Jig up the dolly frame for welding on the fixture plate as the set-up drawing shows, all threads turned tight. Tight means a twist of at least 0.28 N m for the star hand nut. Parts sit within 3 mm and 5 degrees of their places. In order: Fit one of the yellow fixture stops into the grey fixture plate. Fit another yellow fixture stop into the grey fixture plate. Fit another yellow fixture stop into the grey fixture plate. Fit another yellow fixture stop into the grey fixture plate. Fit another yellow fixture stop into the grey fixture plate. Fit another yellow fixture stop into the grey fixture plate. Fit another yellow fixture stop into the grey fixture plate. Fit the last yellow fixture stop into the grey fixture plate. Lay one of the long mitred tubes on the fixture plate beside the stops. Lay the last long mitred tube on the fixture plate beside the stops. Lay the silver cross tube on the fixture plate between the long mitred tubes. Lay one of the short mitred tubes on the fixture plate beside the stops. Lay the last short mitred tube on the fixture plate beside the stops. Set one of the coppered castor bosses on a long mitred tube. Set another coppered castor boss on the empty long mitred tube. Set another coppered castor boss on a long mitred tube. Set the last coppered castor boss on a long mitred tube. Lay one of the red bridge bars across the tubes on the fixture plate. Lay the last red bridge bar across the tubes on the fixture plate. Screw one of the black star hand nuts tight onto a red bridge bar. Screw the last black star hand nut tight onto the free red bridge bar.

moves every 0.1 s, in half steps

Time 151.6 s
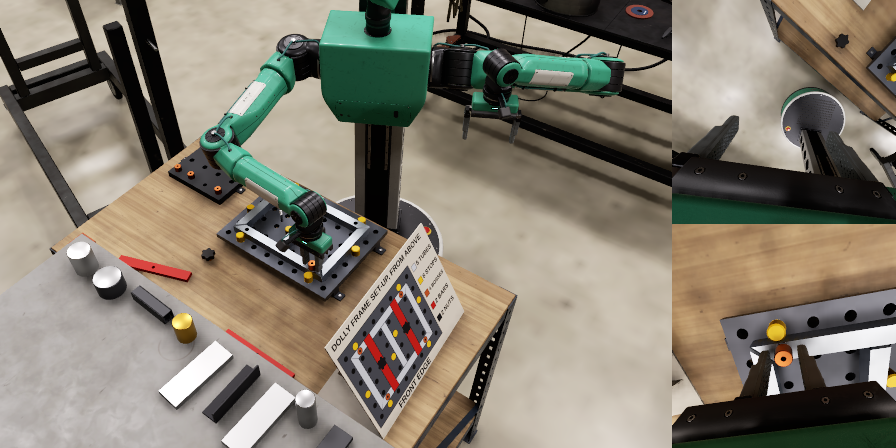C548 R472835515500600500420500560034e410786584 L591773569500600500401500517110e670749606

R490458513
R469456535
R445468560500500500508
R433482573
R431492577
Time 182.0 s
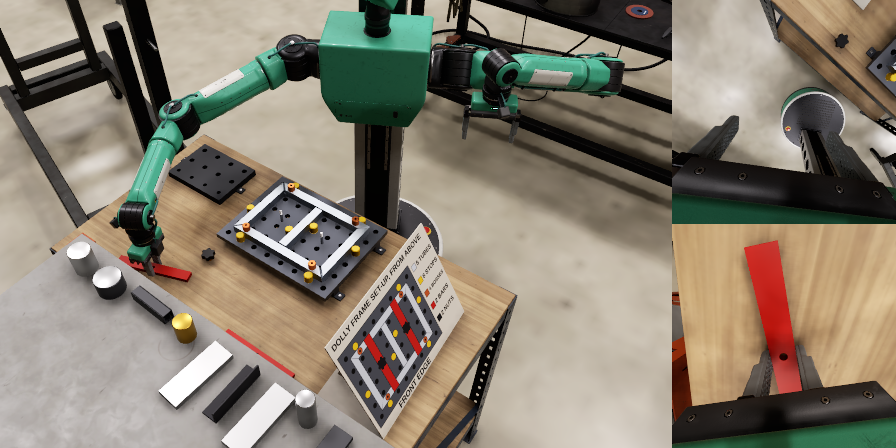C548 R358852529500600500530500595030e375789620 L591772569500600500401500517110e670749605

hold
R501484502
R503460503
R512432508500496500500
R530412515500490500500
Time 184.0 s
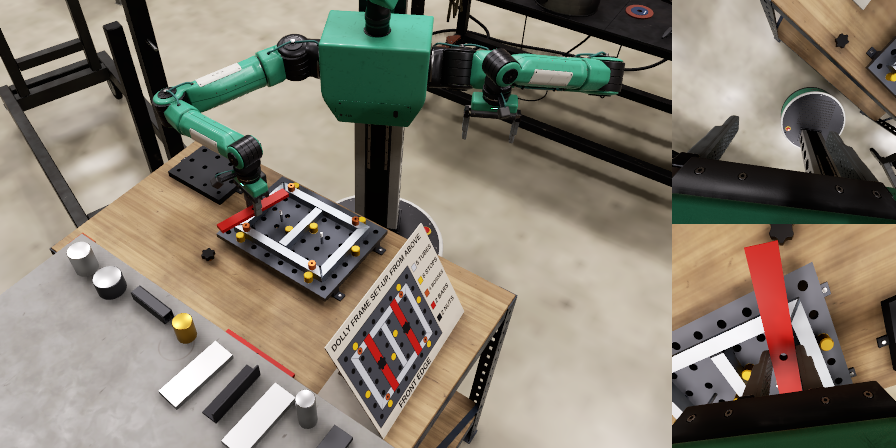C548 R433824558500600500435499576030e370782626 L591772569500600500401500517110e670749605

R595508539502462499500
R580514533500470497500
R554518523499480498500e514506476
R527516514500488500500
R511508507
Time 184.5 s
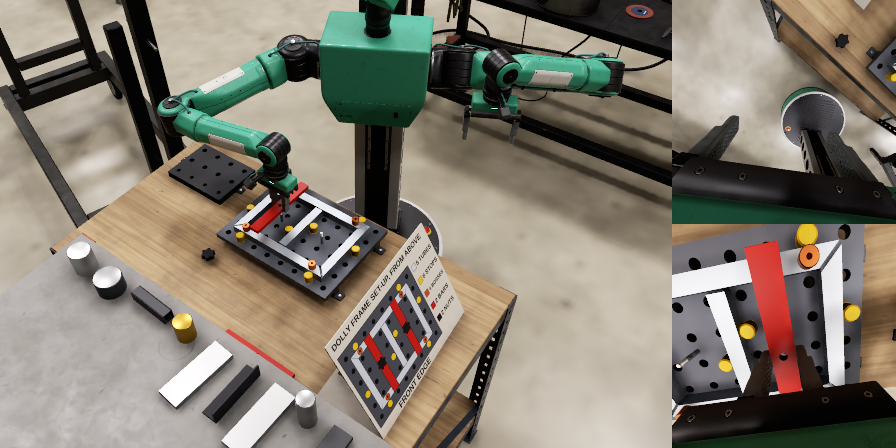C548 R449828564500600501420499560030e375784619 L591773569500600500401500517110e670750605

hold
hold
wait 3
R497496503
hold
hold
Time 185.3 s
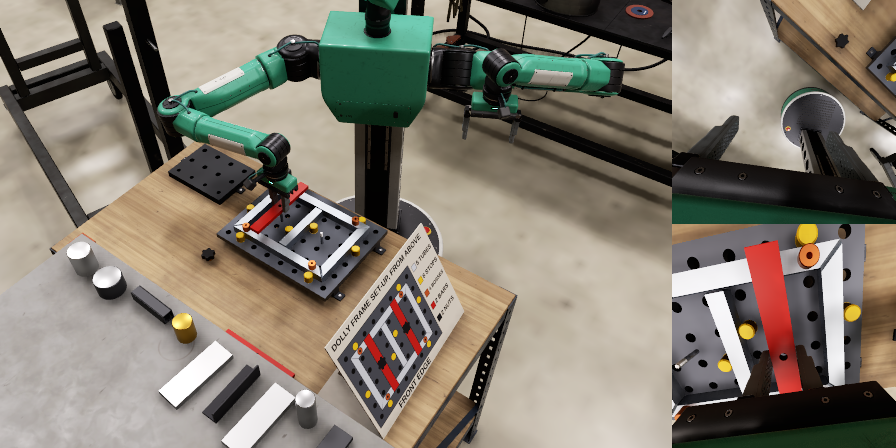C548 R448828564500600501420500560030e375784619 L591772569500600500401500517110e670749605

hold
R500504503
R500510503
R500512503
R500510503
R500512503
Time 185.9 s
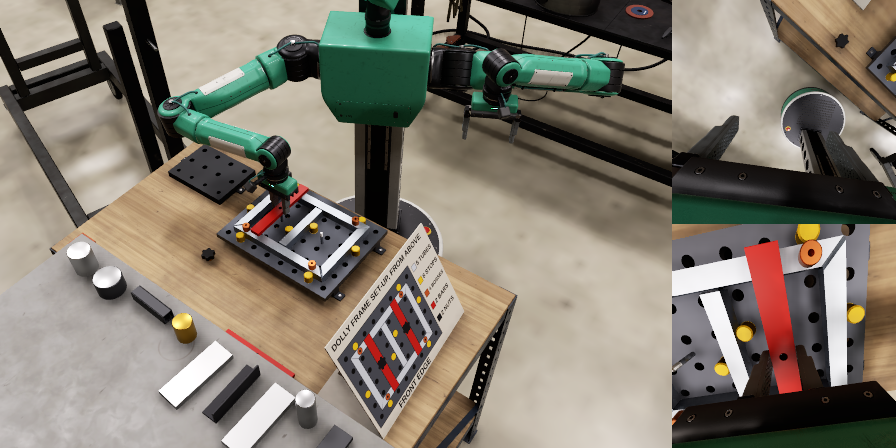C548 R448831564500600501420500560030e375785619 L591772569500600500401500517110e670749605

R500516503
R500518503
R500516503
R500508503
hold
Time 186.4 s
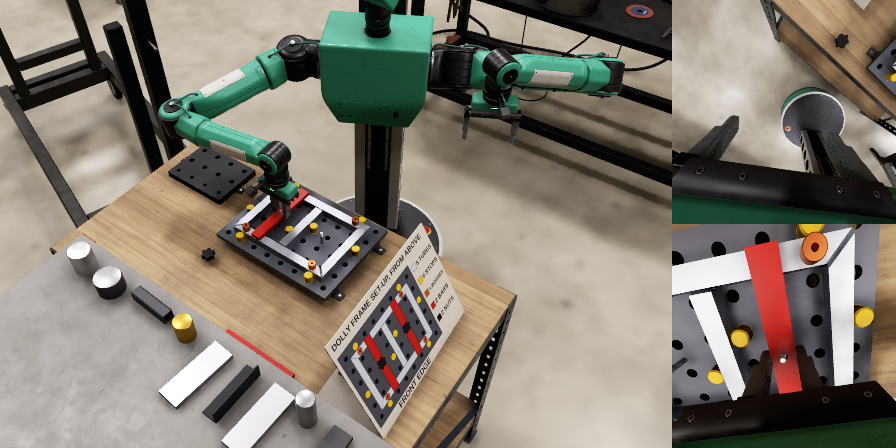C548 R448836564500600501420500560030e374787620 L591772569500600500401500517110e670749605

hold
R500500503500500500513
hold
hold
hold
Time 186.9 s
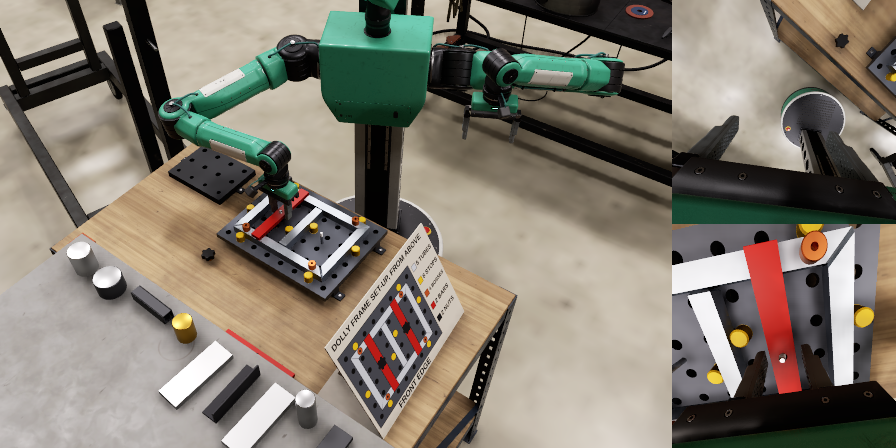C548 R448836564500600501420500560043e374787620 L591772569500600500401500517110e670750605

R501488502
R500468503
R485454497
R459450487500502500500
R437462479500504500500
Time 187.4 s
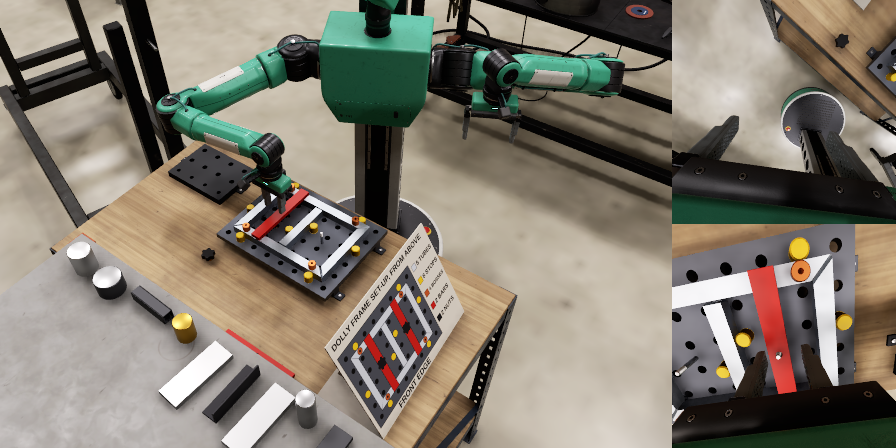C548 R443826562500600501421500561043e373784621 L591773569500600500401500517110e670749605

R422476473500504500500
R415490471498506501500
R413496472498506501500
R424498476498504501500
R444498481498504501500
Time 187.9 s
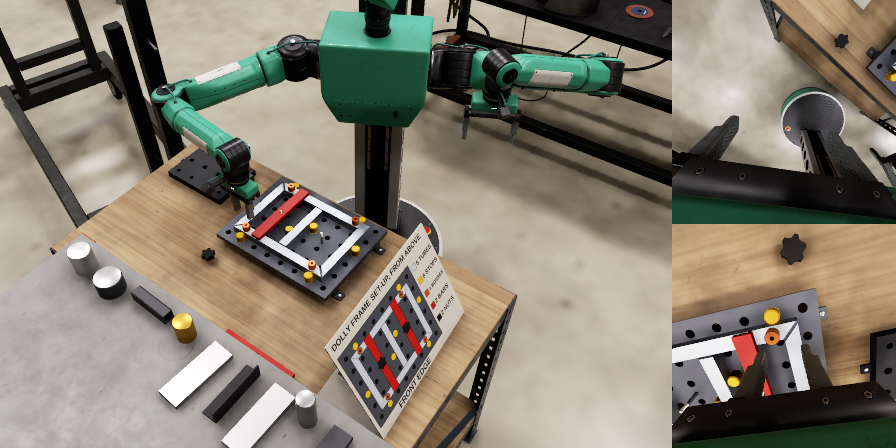C548 R421824555500600500424500565043e368781630 L591772569500600500401500517110e670750605

R467498488
R486498496
R497498500500500500500
hold
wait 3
R503498503
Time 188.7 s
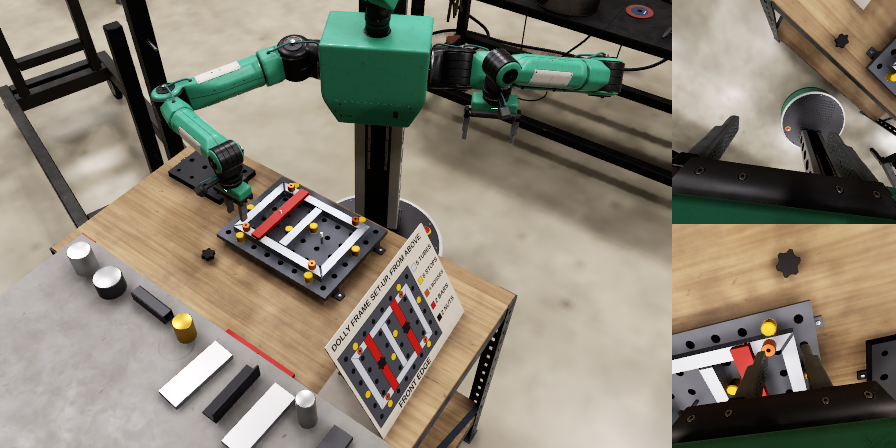C548 R418824554500600500424500565043e368781631 L591772569500600500401500517110e670749605

hold
hold
hold
B502502501
B507510505
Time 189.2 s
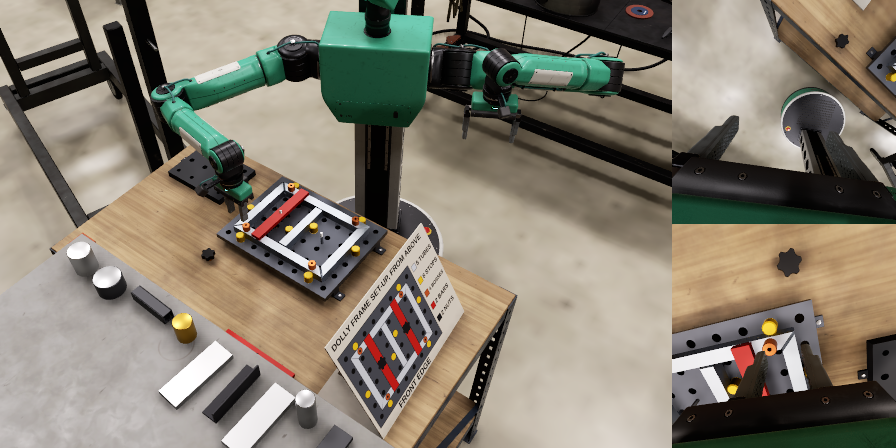C548 R419824553500600500424500565043e368781630 L591772569500600500401500516110e671749605

B513520511
B519531517
B525540522
B530547525
B533551527
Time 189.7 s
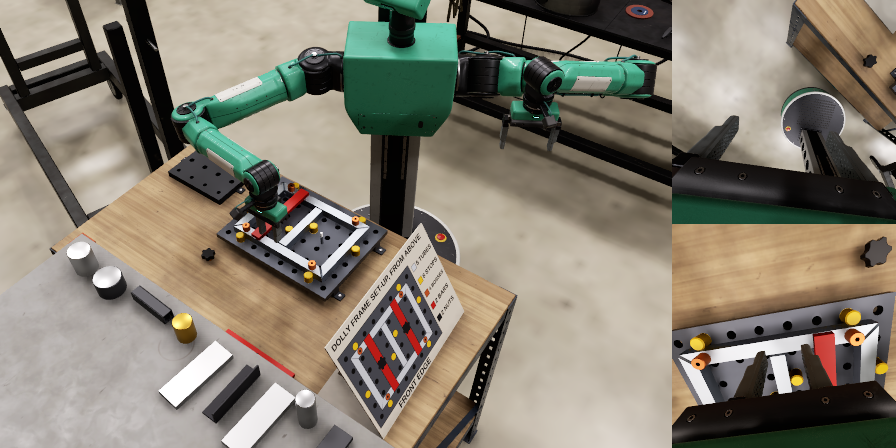C548 R447824530500600500419500559043e387781606 L617773559500600500400500509110e691750602

B534554529
B533553529
B532552529
B529546526
B526541523
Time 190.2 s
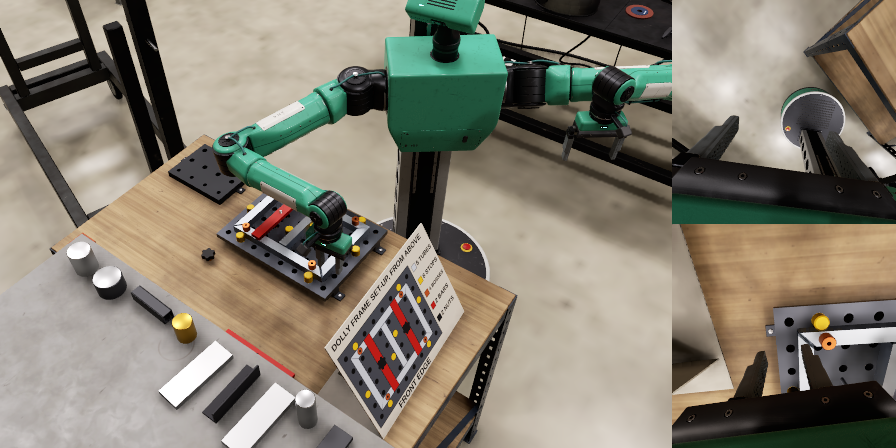C548 R488824502500600500414500550043e421781571 L654773548500600500400500498110e723750598

B521532518
R495500503 B514522512
B507511506
hold
hold
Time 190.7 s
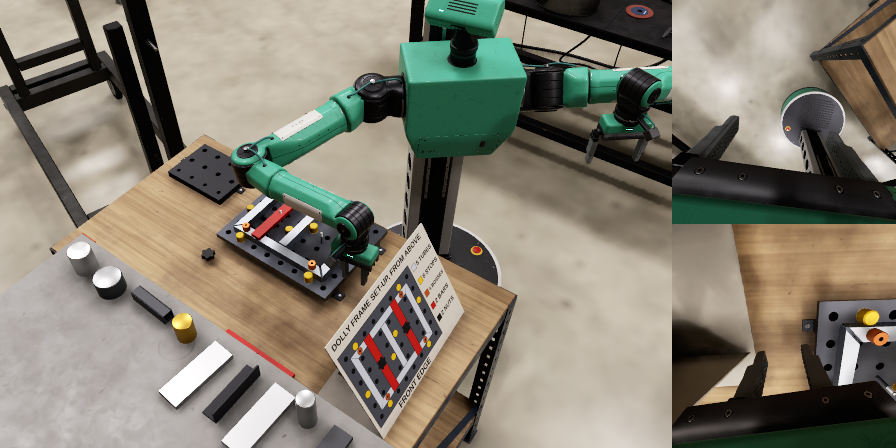C548 R500824495500600500412500548043e434781559 L665772546500600500400500495110e735749598

hold
hold
hold
hold
hold
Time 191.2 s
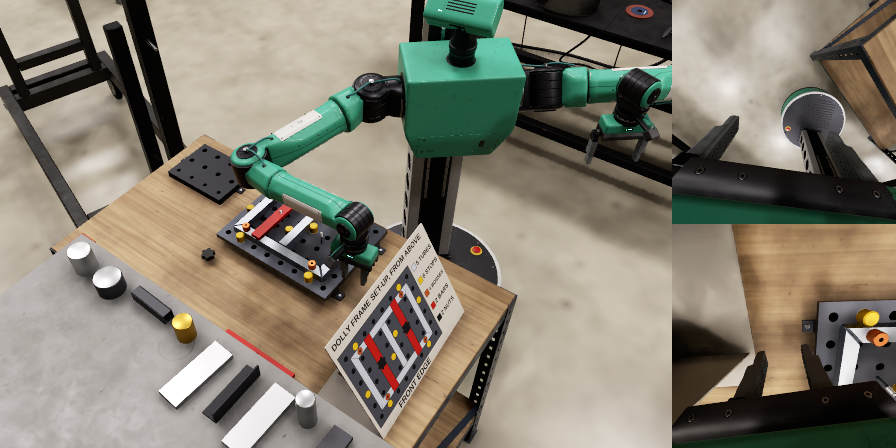C548 R500824494500600500412500548043e434781559 L665773546500600500400500495110e735750598

R496498500500502500500
R482498491500514500500
R466498481500526500509
R446498469500540500500
R433500460500552500500
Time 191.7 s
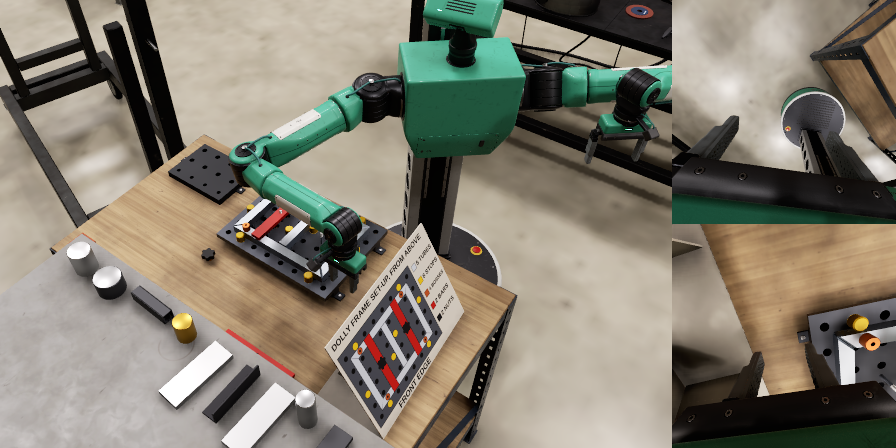C548 R491824489500600501426500567052e433781560 L665772546500600500400500495110e735749598

R427500456500560500500
R427498456497560499500
R426496455498558501500
R424496456498558501500
R426498455498560501500
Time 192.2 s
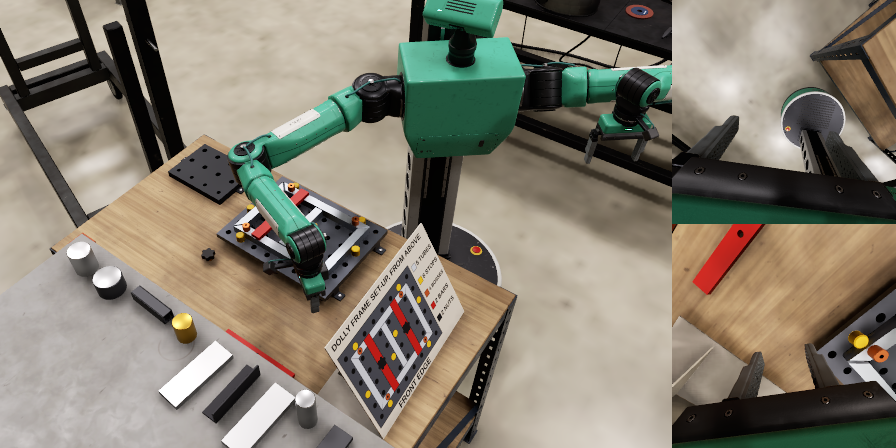C548 R470824477500600500473500596052e433781561 L665772546500600500400500495110e735749598

R426498455498560501500
R425498453500560500500
R423500454498560501500
R423502454498560501500
R425506453498560501500
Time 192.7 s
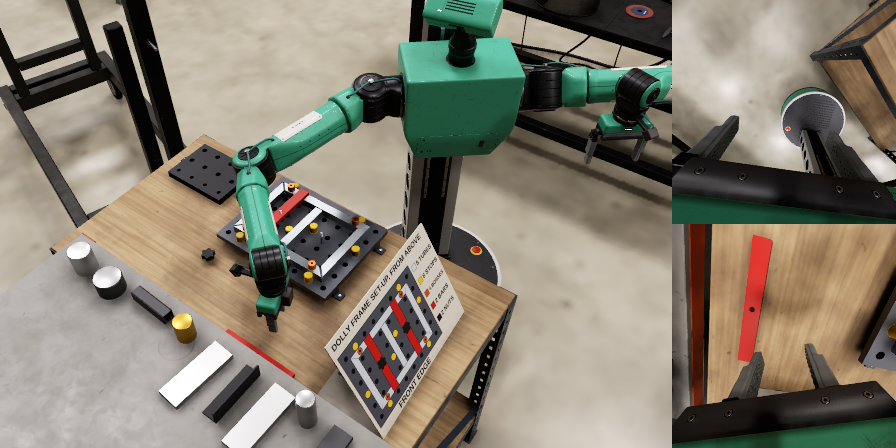C548 R450825464501600501529499596052e436780556 L665772546500600500400500495110e735750598

R428512456498558501500
R433522460498552501500
R452530471498538501500
R474530484498520501500
R490518494498508501500
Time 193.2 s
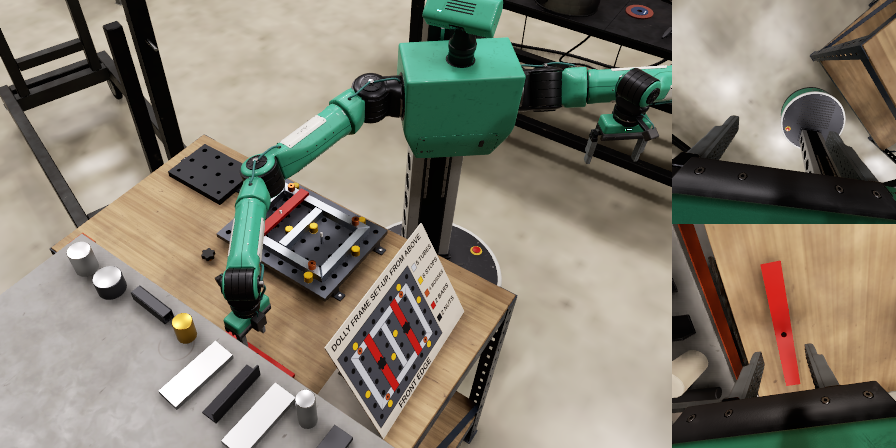C548 R436833456501600500560499580052e442782549 L665772546500600500400500495110e735750598

hold
hold
hold
hold
hold
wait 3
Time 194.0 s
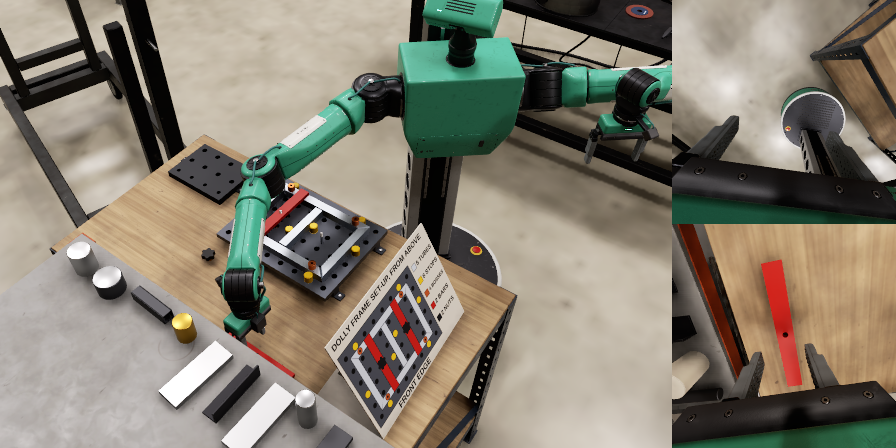C548 R437833456500600500561500580052e443782549 L665772546500600500400500495110e735750598

R504520503
R504546504
R504564503
R504570503
R504562503
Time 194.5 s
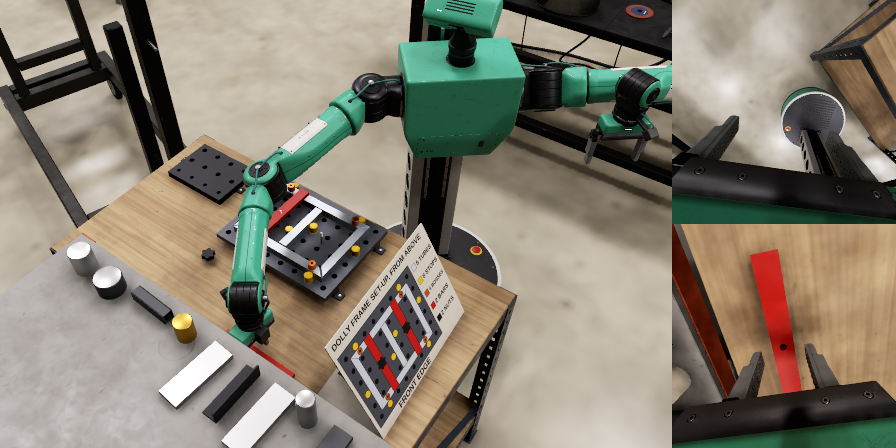C548 R437847456500600500561500580052e443787549 L665772546500600500400500495110e735750598

R501546502
R499522503
hold
R502498504
hold
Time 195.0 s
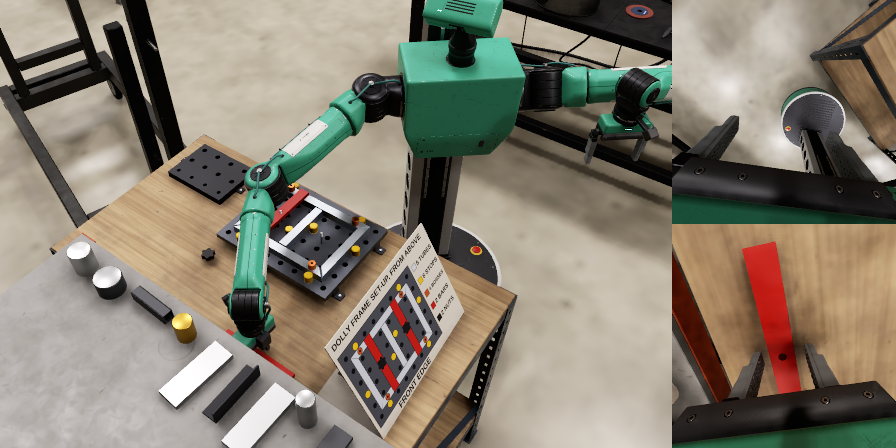C548 R437852456500600500561500580052e444790549 L665772546500600500400500495110e735749598

R499498503501500502460
R499498503501500502460
R501498502500500500460
R501498502499500498470
R501492502
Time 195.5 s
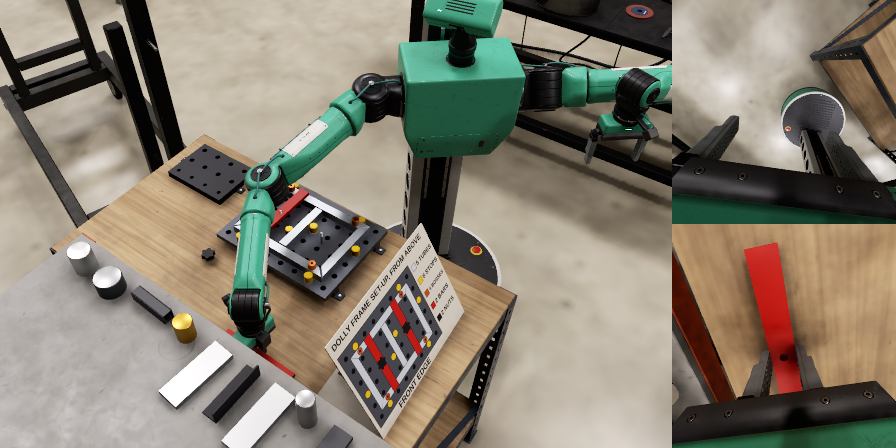C548 R437852456500600500561500580030e444790549 L665772546500600500400500495110e735750598

R502472504500498500500
R504446507500496500500
R513422525500488500500
R521412546500480500500
R530420568500468500500
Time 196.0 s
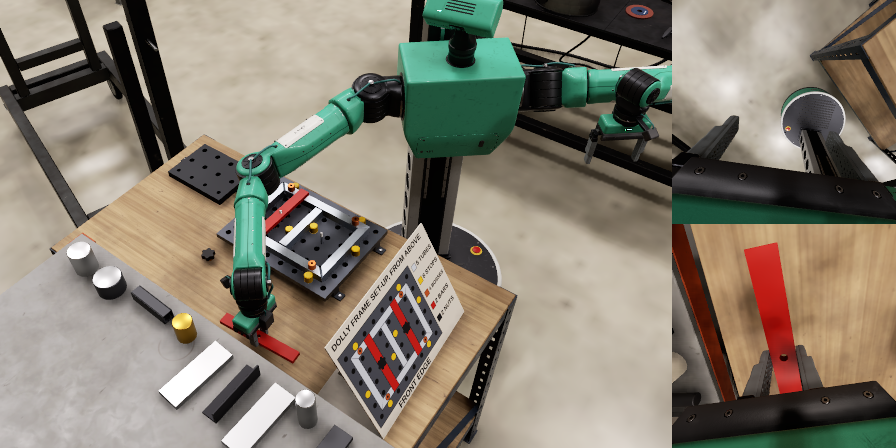C548 R440836462500600500551500586030e438785554 L665772546500600500400500495110e735750598

R539436586502458499500
R543458595502452499500
R546470600502448499500e456482572
R549480601502448499500e461480569
R550486603502448499500
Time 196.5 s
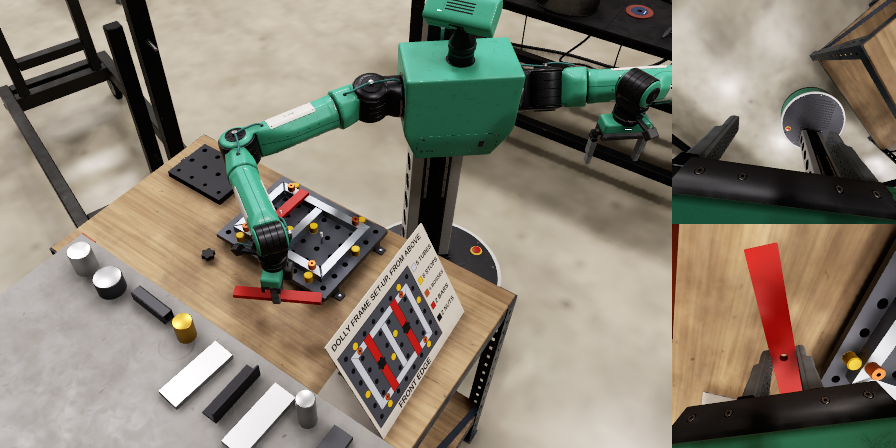C548 R452827487499600500507500600030e425779574 L665773546500600500400500495110e735749598

R548492604502448499500
R548494604502448499500
R550496604502446499500
R550496603502446499500
R547498602502448499500
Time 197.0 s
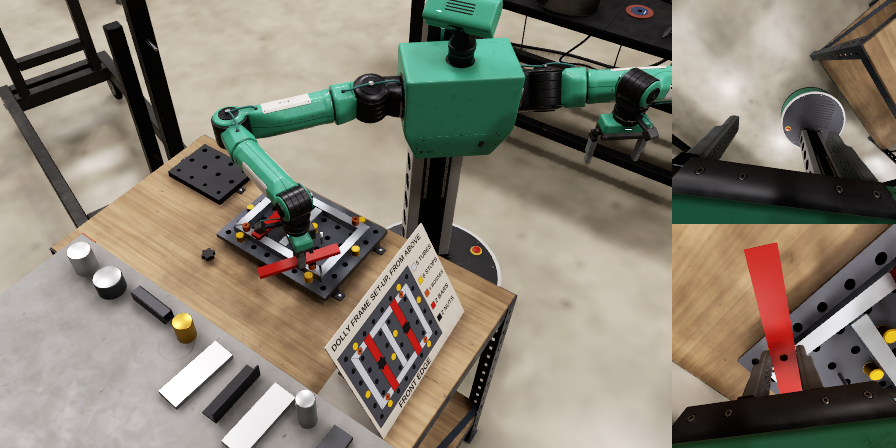C548 R465826514499600500459500591030e418776592 L665772546500600500400500495110e735750598

R543498595504452498500
R541500585504456498500
R537500573501462497500
R532498567499464498500
R530500563500466500500
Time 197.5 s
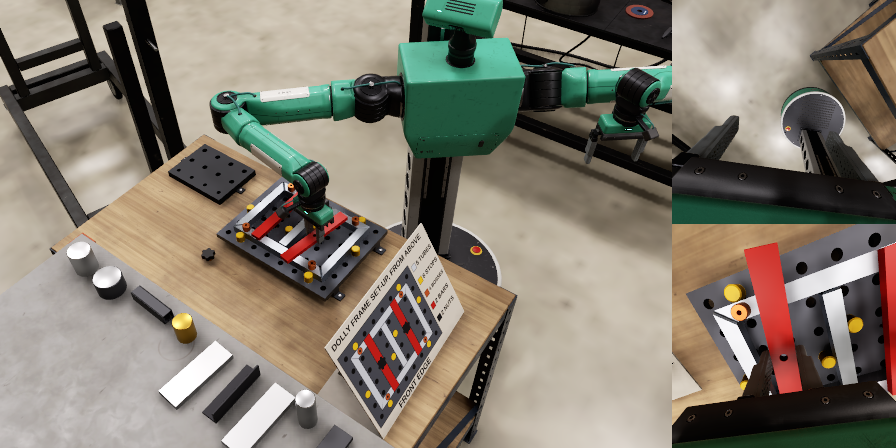C548 R474826534500600500428500570030e416772605 L665772546500600500400500495110e735750598

R525506554502474499500
R519510542502480499500
R510506524
R505500509500496500500
hold
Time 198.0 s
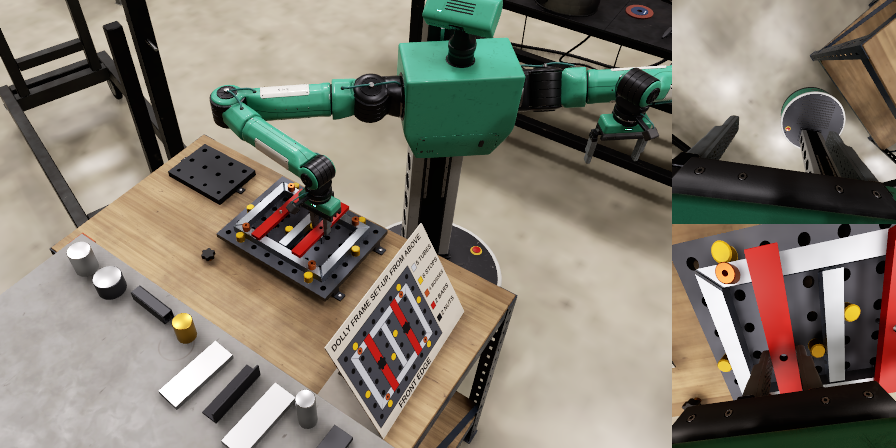C548 R478828541500600501420499560030e415770610 L665772546500600500400500495110e735750598

hold
R501504502
R501510502
R500512500
R500510500
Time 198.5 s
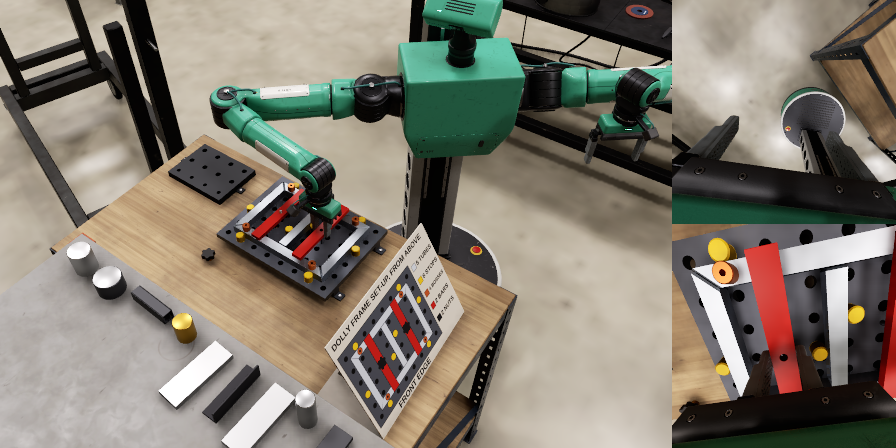C548 R478831541500600501420499560030e415771609 L665772546500600500400500495110e735750598

R501512502
R501514502
R501516502
R501516502
R502510504
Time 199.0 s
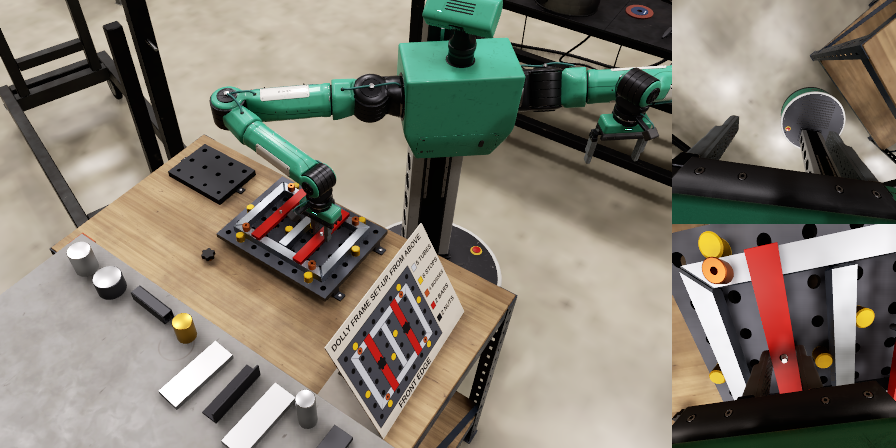C548 R478835541500600501420499560030e416771609 L665772546500600500400500495110e735750598

hold
hold
R501500502500500500513
hold
hold
hold
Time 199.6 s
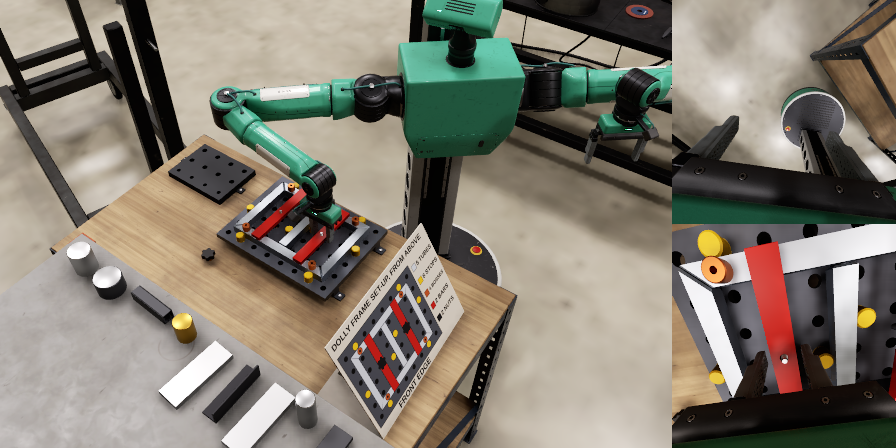C548 R478835541500600501420499560043e416771609 L665772546500600500400500495110e735750598

R499486503
R496464502
R479454502
R446460500
R420474498500500500517
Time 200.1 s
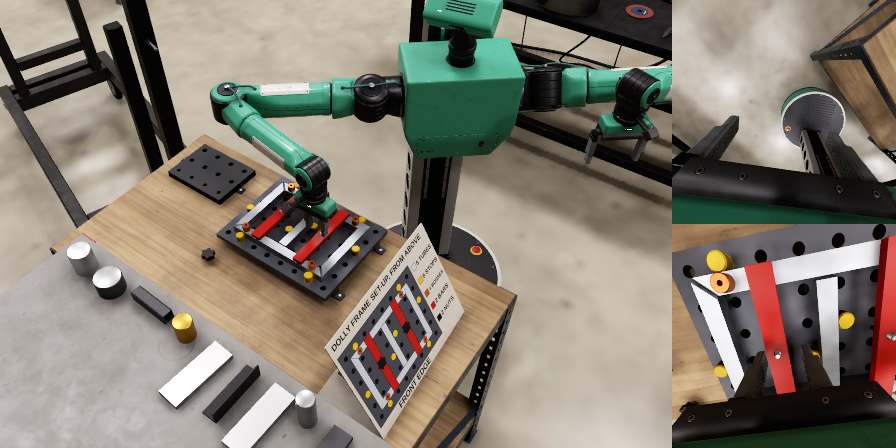C548 R473828541500600501420500560043e415769614 L665772546500600500400500495110e735750598

R409486497
R402496496
R397500496e503486546
R391500497e503492541
R391498497
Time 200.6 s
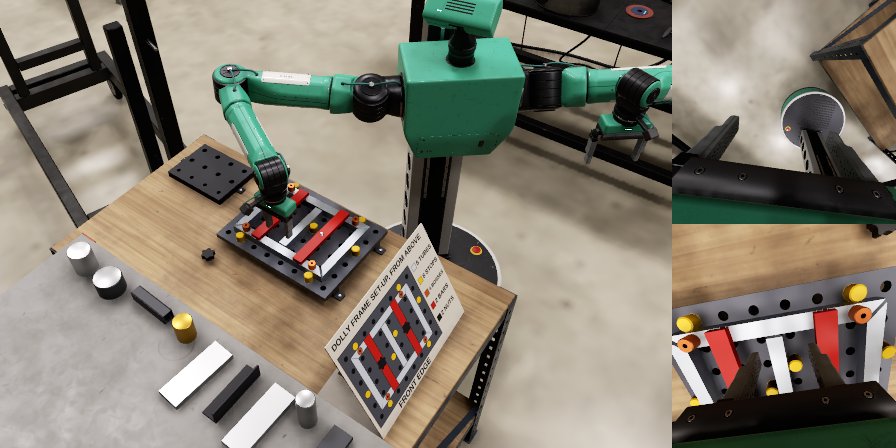C548 R445826540501600501420500560060e416764627 L665772546500600500400500495110e735750598

R390500495
R390502495
R393502496
R393504496
R394512495499500503500e498508492
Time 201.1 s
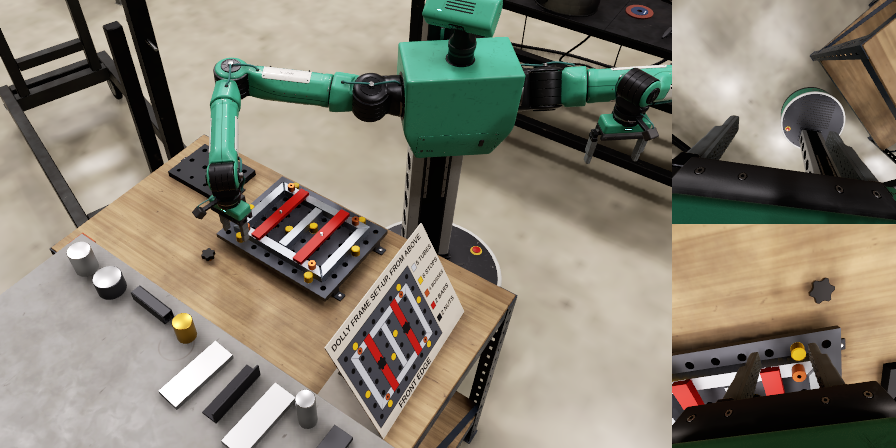C548 R416827538501600501420500560060e417762631 L665772546500600500400500495110e735749598

R395520497
R418526497
R445532498
R475526499
R493512499
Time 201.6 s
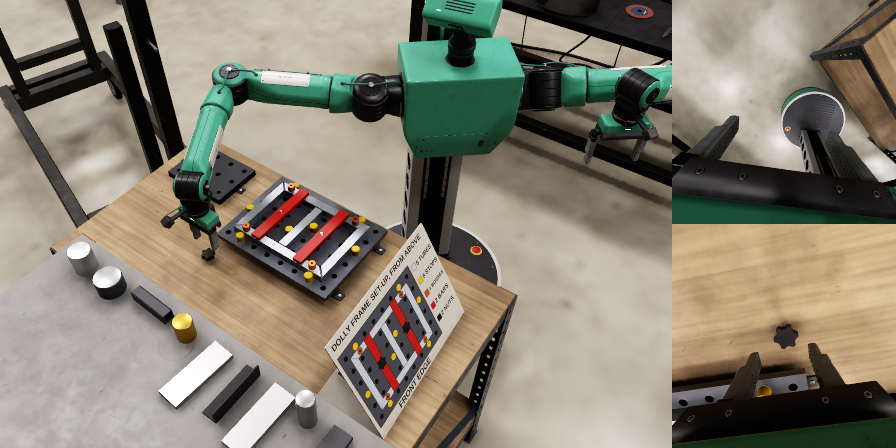C548 R396834538500600501420500560060e416764627 L664772546500600500400500495110e735749598

R501500502498500501500
hold
hold
R501504502500514500500
R501510502500530500500
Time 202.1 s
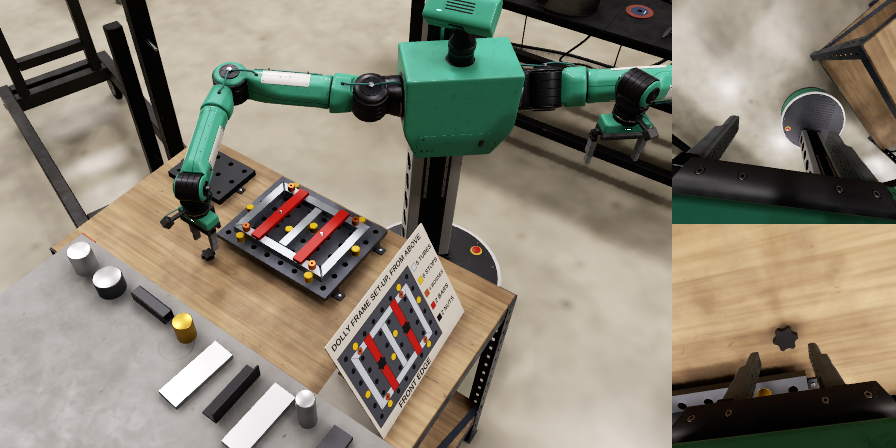C548 R396835538500600500423500563060e416764627 L664772546500600500400500495110e735749598

R501516502500542500500
R500522504500548500500
R500534504500544500500
R500542504500534500500
R501546502498518501500
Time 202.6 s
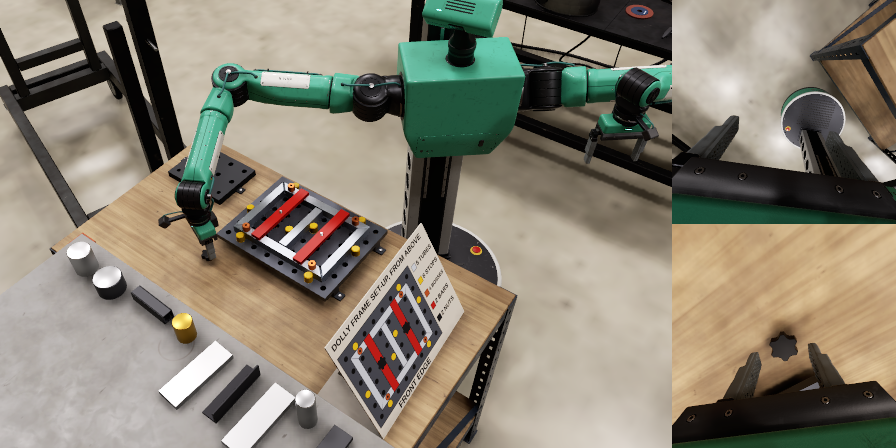C548 R396843538500600501452500588060e416764625 L664772546500600500400500495110e735749598

R501538502
R501522502500500500500
hold
hold
hold
R503498501500500500460
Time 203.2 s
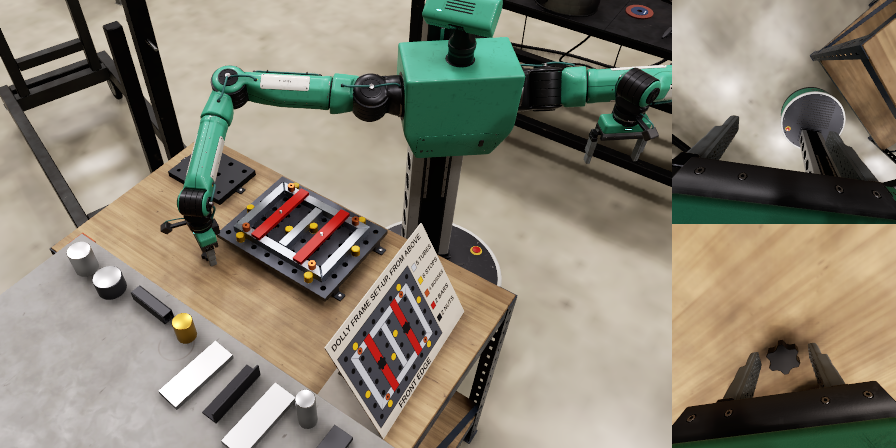C548 R395849538500600500454500589060e416764624 L664772546500600500400500495110e735749598

R503498501500500500460
R501498502500500500460
R502498504498500501490
R502484504498500501490
R502460504500500500490e500504509
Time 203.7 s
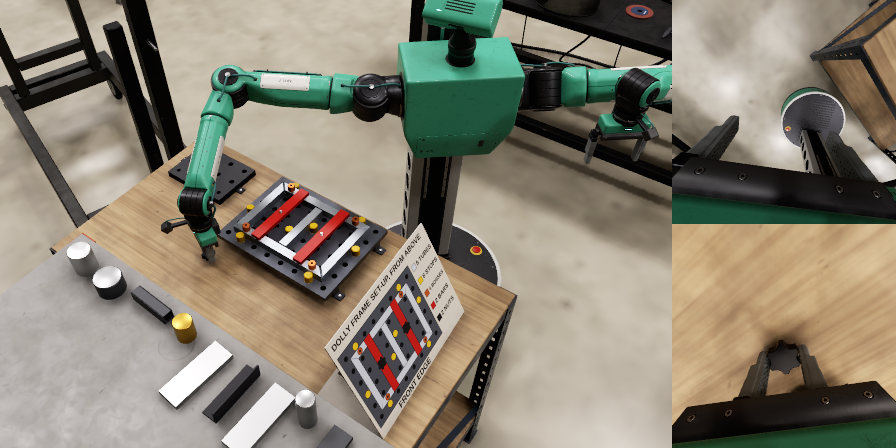C548 R396848538500600500454500589036e416764625 L664772546500600500400500495110e735749598

R506432504500496500500
R516410510500490500500
R535404520500478500500
R560418530500464500500
R579442541500452500500
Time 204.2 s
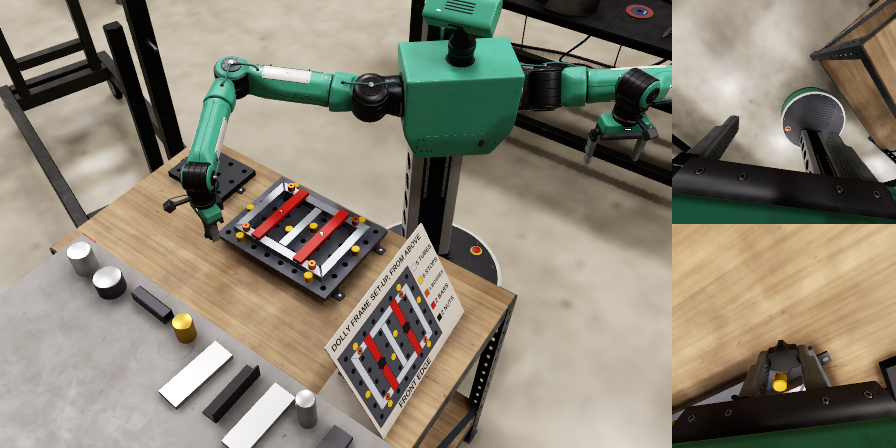C548 R403827542500600500440500580036e417761633 L664772546500600500400500495110e735749598

R593470547500442500500e511492548
R599490551502438499500
R602498552502436499500
R599500551502438499500
R599500551499438498500
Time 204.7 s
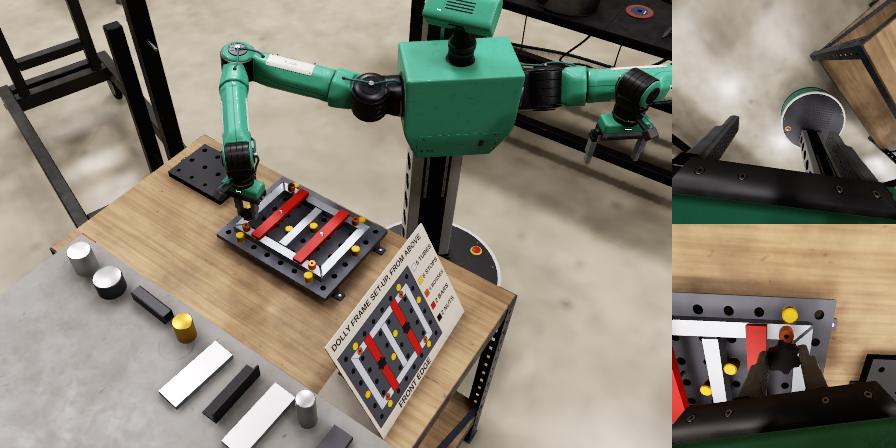C548 R428824554499600500407499536036e421758646 L665772546500600500400500495110e735749598

R590500544499444498500e511498530
R575500538501454497500e507500519
R557504529502464499500e504500512
R542512521500472500500e502500508
R528514515499482498500
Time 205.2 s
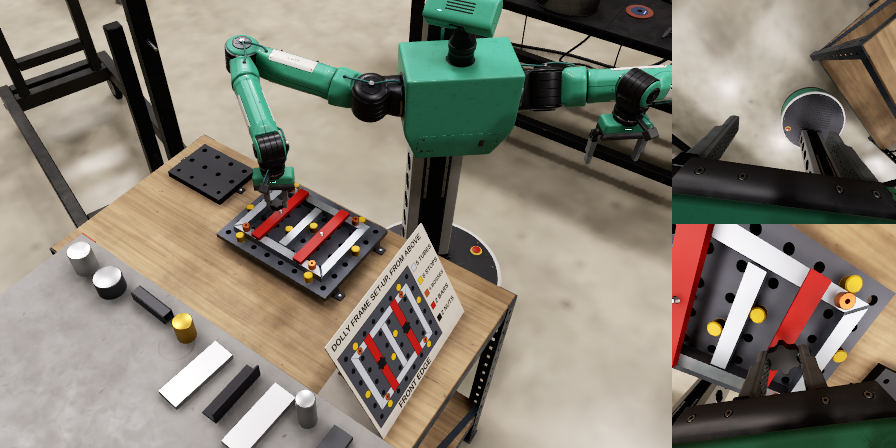C548 R447825563499600500400499497036e423757652 L665772546500600500400500495110e735749598

hold
hold
R501498502
hold
R499502503501500502500
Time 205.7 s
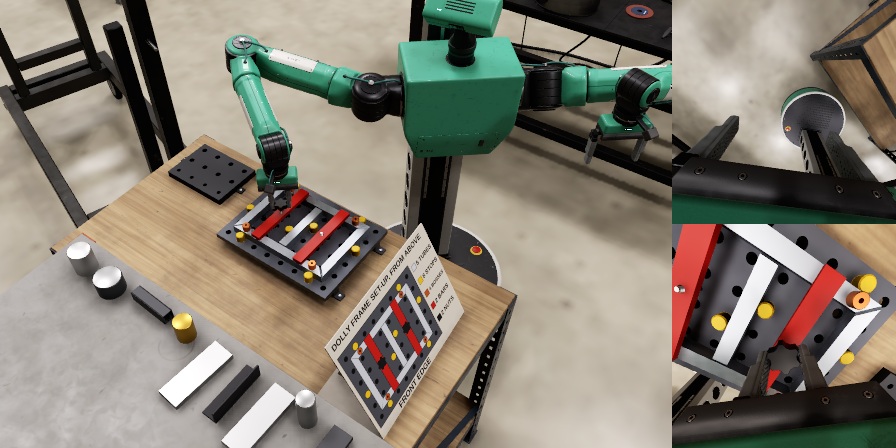C548 R448826564500600500400500493036e423757652 L665772546500600500400500495110e735749598

R496508504
R496512504
R497512504
R501508502
R501504502500500500500
